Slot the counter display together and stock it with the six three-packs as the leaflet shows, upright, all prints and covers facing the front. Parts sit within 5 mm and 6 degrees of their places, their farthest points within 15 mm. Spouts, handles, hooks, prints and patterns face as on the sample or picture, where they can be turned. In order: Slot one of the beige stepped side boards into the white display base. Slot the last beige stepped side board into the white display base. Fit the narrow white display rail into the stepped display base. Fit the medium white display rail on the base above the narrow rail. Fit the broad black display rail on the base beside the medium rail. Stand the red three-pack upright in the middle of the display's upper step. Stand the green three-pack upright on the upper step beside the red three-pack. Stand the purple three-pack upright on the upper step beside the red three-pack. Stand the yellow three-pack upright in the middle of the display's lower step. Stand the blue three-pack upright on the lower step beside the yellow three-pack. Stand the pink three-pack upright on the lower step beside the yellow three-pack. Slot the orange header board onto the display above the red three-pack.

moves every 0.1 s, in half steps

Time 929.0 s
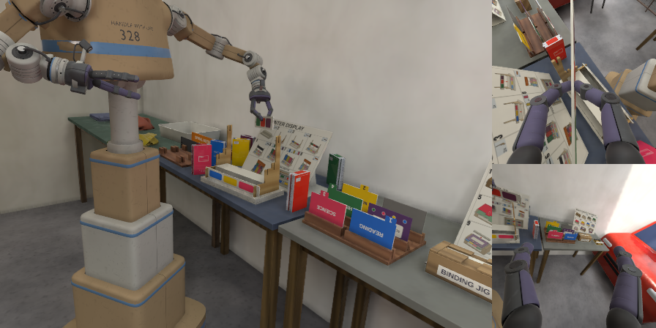C516 R437513463596520520526465410126t500426646i500574647e323508477 L522550610514573433402500480000t500506645i500492646e466480682

L476528487514490502500
L462550479519482502500i500544464
L459568471518474500500
L461580466513468498500
L462586463508464498500
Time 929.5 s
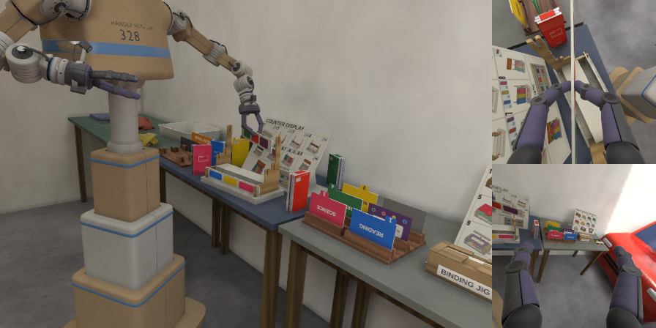C516 R437514463596520520526465410126t500426646i500574647e323508477 L514568604526581447408503460000t500506645i500492646e464487681

L466576468503462496500
L462566474501462497500
L458548492500462500500
L454530512500464500500
L459514525500472500500
